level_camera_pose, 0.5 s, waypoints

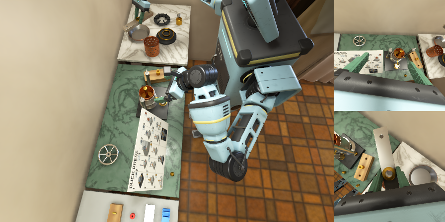R -189 697 928, -31 90 -30, -70 0 72, 36. L -20 553 326, -63 75 22, 34 1 94, 110. Base. Camera 1801, 0 93 37, 100 0 0
R453674482469590470430500572036 L495638331437575522534501594110 B500500500

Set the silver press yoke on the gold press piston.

R458677433480590462412500547026 L495638331437575523534500594110 B501501501
